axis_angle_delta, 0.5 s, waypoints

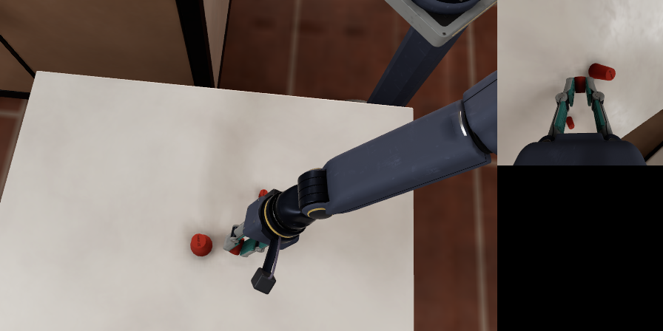R 612 108 840, 45 -16 -88, 51 -77 40, 19. Camera 671 196 1600, -20 -23 -95, -78 63 1

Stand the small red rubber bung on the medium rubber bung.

position: 0.4 -0.4 1.4; rotation: -0.65 0.46 0.60 22.0; gripper: 1.5
